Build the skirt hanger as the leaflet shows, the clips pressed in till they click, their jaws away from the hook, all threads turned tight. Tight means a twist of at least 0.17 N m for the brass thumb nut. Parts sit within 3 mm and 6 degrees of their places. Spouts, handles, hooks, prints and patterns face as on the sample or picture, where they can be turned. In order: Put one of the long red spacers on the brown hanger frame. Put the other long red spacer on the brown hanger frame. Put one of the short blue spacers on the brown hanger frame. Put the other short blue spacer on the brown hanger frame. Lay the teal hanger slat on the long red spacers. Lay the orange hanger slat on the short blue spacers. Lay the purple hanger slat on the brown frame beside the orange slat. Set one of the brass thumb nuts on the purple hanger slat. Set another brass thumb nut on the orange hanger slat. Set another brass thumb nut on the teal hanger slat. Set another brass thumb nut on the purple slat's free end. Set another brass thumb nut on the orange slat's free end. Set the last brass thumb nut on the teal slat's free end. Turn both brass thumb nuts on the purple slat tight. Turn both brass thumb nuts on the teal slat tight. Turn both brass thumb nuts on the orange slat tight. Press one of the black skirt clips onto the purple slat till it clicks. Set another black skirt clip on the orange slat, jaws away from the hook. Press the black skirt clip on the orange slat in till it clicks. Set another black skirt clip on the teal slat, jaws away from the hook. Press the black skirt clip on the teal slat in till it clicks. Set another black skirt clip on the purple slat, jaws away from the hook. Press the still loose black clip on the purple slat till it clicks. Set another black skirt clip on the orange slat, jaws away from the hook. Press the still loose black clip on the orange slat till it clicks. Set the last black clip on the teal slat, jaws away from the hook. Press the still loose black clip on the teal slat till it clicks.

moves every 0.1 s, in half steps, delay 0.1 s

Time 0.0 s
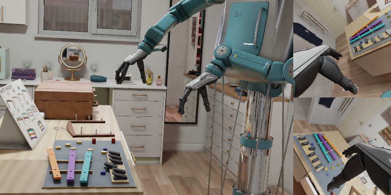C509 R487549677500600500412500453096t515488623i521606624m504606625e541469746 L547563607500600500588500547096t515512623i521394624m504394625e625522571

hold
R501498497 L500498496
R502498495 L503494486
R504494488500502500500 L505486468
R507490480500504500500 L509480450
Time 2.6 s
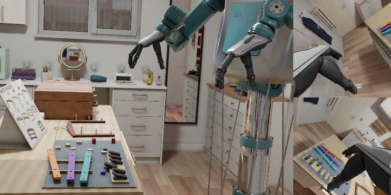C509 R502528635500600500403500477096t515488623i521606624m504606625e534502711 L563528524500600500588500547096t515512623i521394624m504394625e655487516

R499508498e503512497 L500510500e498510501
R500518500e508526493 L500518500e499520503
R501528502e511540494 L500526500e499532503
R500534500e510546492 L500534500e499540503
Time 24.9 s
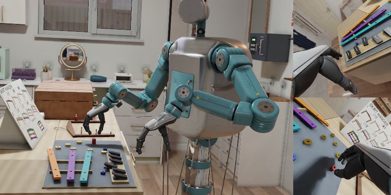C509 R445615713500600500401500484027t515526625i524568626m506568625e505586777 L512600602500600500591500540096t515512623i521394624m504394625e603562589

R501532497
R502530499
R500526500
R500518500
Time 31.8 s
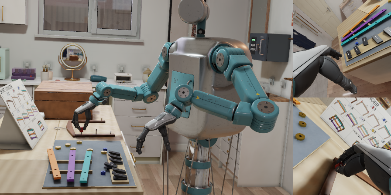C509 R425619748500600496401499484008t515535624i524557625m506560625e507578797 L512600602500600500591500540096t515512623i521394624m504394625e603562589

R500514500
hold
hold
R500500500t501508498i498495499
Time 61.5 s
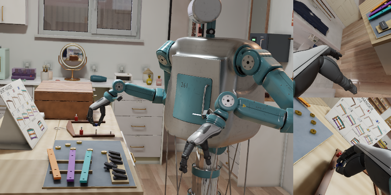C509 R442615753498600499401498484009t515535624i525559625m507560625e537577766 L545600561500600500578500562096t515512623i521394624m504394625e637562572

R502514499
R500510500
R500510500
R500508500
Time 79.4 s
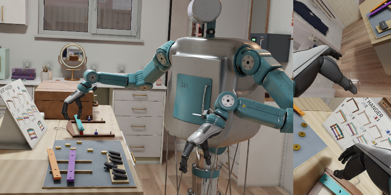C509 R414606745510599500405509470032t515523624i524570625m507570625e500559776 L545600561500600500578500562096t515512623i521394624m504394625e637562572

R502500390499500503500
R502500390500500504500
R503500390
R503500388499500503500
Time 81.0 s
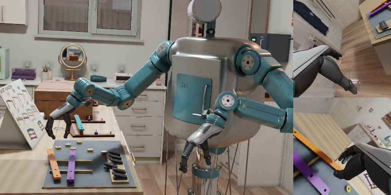C509 R416606653502600500405502470032t515523624i524570625m507570625e475574721 L545600561500600500578500562096t515512623i521394624m504394625e637562572

R502500397499500503500
R502504409
R502510426499500503500
R501522452
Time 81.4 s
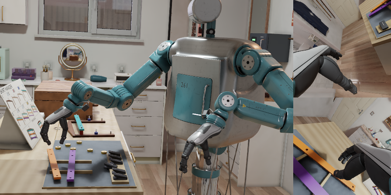C509 R417606629501600500405501470032t515523624i524570625m507570625e475571702 L545600561500600500578500562096t515512623i521394624m504394625e637562572

R501534474501500502500
R500534489
R500526496
R500514500
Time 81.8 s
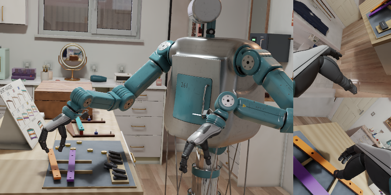C509 R417612624500600500405500470032t515523624i524570625m507570625e477570695 L545600561500600500578500562096t515512623i521394624m504394625e637562572

hold
hold
R501508502
R499516503
R499528503498500501500
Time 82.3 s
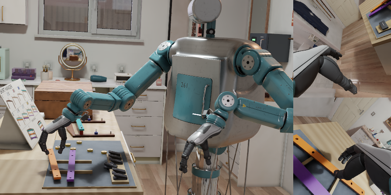C509 R417614624500600500405500470032t515523624i524570625m507570625e477571695 L545600561500600500578500562096t515512623i521394624m504394625e637562572

R500534500
R500536500
R500530500
R500524500
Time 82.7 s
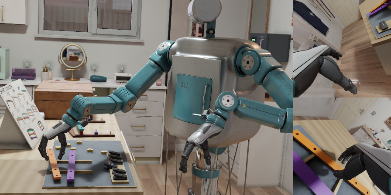C509 R417620624500600499405499470032t515523624i524570625m507570625e478572695 L545600561500600500578500562096t515512623i521394624m504394625e637562572

R500518500
R500510500
hold
hold
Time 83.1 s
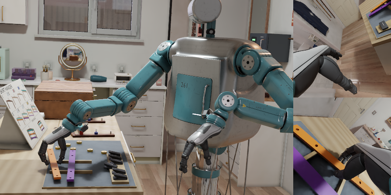C509 R417624624500600499405499470032t515523624i524570625m507570625e479573695 L545600561500600500578500562096t515512623i521394624m504394625e637562572

hold
Rt501508500i498492500m498492500
hold
Ri498493500
Rt500505500m499497500
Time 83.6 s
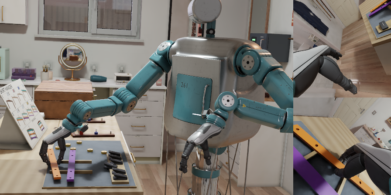C509 R417624624500600499405499470021t516528625i522564625m505564626e479573695 L545600561500600500578500562096t515512623i521394624m504394625e637562572

Rt500508499i498495500m499496499
Rt500511498i498494499m499494498
Rt501513497i499492499m499493497
Rt501516496i500491498m500493497
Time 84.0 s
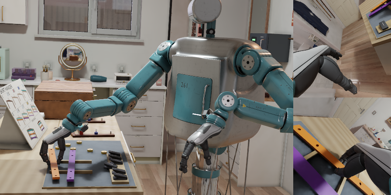C509 R417624624500600499405499469020t516528625i520563626m503563626e479573695 L545600561500600500578500562096t515512623i521394624m504394625e637562572

Rt501518495i501490497m501493496
Rt501520493i501490496m502493496
hold
hold
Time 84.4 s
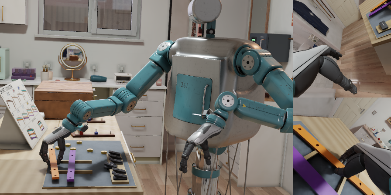C509 R417624625500600499405499470018t516529625i521563626m504563625e479573695 L545600561500600500578500562096t515512623i521394624m504394625e637562572

hold
R500492500
R500480500
R500466500t498503500i499498500m500499501
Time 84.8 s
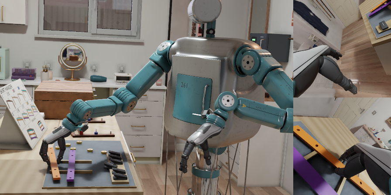C509 R417624624500600499405499469018t516530625i522563626m504563625e479573695 L545600561500600500578500562096t515512623i521394624m504394625e637562572

R500456500t498504500m499498501
R500460500t498506499i498496499m499496501
R500472500t499510498i498494498m499494499
Rt500512496i499493497m500493497
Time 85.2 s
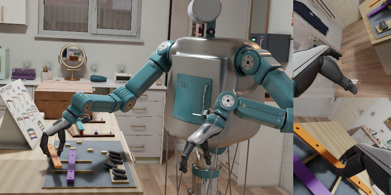C509 R417615624499600499405499469020t514528625i520564626m503564627e478572696 L545600561500600500578500562096t515512623i521394624m504394625e637562572

R500496500t501515495i501492497m501492495
hold
hold
Rt499505500i500500501m501500500
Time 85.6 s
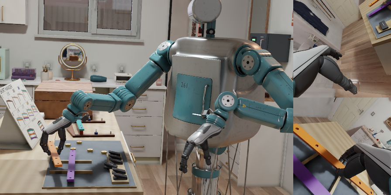C509 R417614624500600499405499470019t514528625i521562625m504563625e478572696 L545600561500600500578500562096t515512623i521394624m504394625e637562572

R500494500t500507499i500499501m501499500
R500486500t501510499
R500472504t501513497i500496499m501496499
R500462513t502515496i500494498m500493498
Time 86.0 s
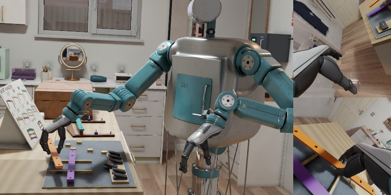C509 R417613624499600499405499469020t514529625i521564627m505565626e477571696 L545600561500600500578500562096t515512623i521394624m504394625e637562572

R502462529t502516494i500492496m500491496e488498530
R506474549
R507488574502502499500
R508496595t499502500i499497500m499497499
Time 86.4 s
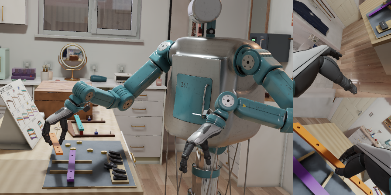C509 R417606630499600499405499470019t515530624i522564625m505564626e475572702 L545600561500600500578500562096t515512623i521394624m504394625e637562572

R508500608t499503500i499495501m499496499
R510500612t499505500i499493501m499494499
R511500614502502499500t500509498i499492499m500493498
R511500614t500513497i499492497
